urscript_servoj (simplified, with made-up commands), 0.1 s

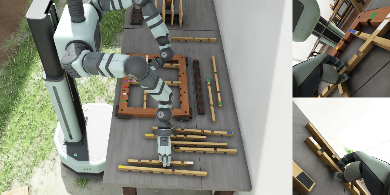R joints 115 22 7 91 64 5 58, 466 -504 21, 0 -28 -96, 1 -96 28, 17, tips 12 24 105, 20 54 106, 5 54 105, -9 34 55. L joints 119 -14 22 88 -18 -62 -138, 364 -14 22, -2 -7 -100, 100 6 -3, 11, tips 12 -28 104, 19 -51 105, 6 -51 105, -9 -36 47. Torso joints 637. Base. Camera 397 -1126 1160, -2 65 -76, 100 4 1
right: servoj([2.0031, 0.3916, 0.1289, 1.5903, 1.1185, 0.0891, 1.0183])
right: rq_move(201)
right: set_thumb([0.012, 0.024, 0.105])
right: set_index([0.020, 0.054, 0.106])
right: set_middle([0.005, 0.054, 0.105])
right: set_ring([-0.009, 0.034, 0.055])
left: servoj([2.0709, -0.2502, 0.3858, 1.5323, -0.3187, -1.0794, -2.4002])
left: rq_move(221)
left: set_thumb([0.012, -0.028, 0.104])
left: set_index([0.019, -0.051, 0.105])
left: set_middle([0.006, -0.051, 0.105])
left: set_ring([-0.009, -0.036, 0.047])
set_torso([0.637])
set_base([0.000, 0.000, 0.0000])

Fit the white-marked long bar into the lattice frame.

right: servoj([1.9871, 0.3908, 0.1305, 1.5824, 1.1134, 0.0943, 1.0243])
left: rq_move(208)
left: set_thumb([0.012, -0.025, 0.104])
left: set_index([0.019, -0.054, 0.105])
left: set_middle([0.006, -0.054, 0.105])
left: set_ring([-0.008, -0.036, 0.047])
set_base([0.000, 0.000, -0.0001])
